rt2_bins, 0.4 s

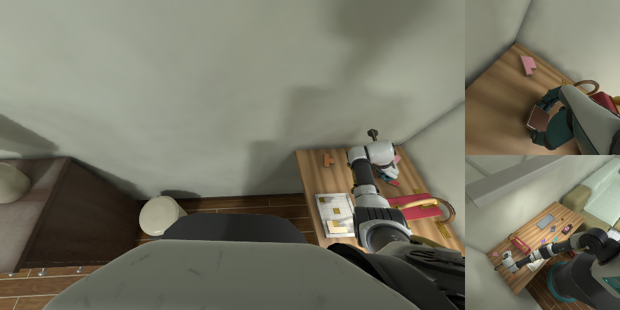R 399 -605 819, 0 0 -100, -7 -100 0, 42, tips 15 17 124, 24 74 125, 6 74 125, -10 40 65, -21 40 58. Base. Camera 58 -4 1544, 50 2 -87, 3 -100 0

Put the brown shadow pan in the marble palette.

0 122 137 154 128 128 128 183 128 128 128 128 126 128 128 127 128 128 128 126 128 128 126 128 128 128
